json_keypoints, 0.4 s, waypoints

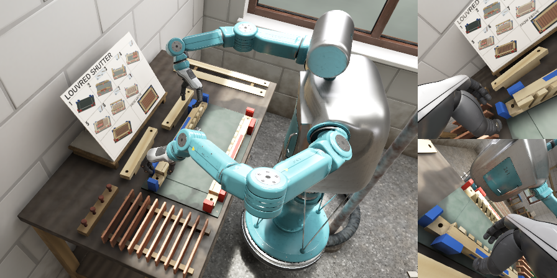R 566 -94 105, 11 25 -96, -90 44 1, 45, tips 15 17 124, 21 77 126, 4 77 125. L 591 276 122, 0 0 -100, -100 0 0, 45, tips 15 -17 124, 21 -77 125, 4 -77 126. Base. Camera 385 887 1040, 6 -65 -76, -98 -16 7
{"right": {"points": [552.4, -123.7, 220.9, 595.3, -108.7, 105.2, 537.0, -79.9, 105.6], "thumb": [15.1, 16.8, 124.1], "index": [20.9, 76.7, 125.6], "middle": [3.7, 76.9, 125.0]}, "left": {"points": [590.9, 275.8, 241.9, 558.3, 275.9, 121.9, 623.4, 275.9, 121.8], "thumb": [15.3, -16.8, 123.9], "index": [21.1, -76.7, 125.2], "middle": [4.2, -77.0, 125.8]}, "base": [0.0, 0.0, 0.000]}

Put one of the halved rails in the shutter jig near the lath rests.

{"right": {"points": [552.0, -123.8, 220.9, 595.1, -108.8, 105.2, 536.3, -79.9, 105.6], "thumb": [15.3, 16.4, 124.2], "index": [21.4, 76.8, 125.4], "middle": [3.7, 77.1, 125.1]}, "left": {"points": [590.5, 275.8, 241.6, 557.7, 275.9, 121.6, 623.1, 275.9, 121.6], "thumb": [15.4, -16.4, 124.0], "index": [21.1, -77.1, 125.6], "middle": [4.3, -76.9, 125.8]}, "base": [0.0, -0.9, -0.179]}
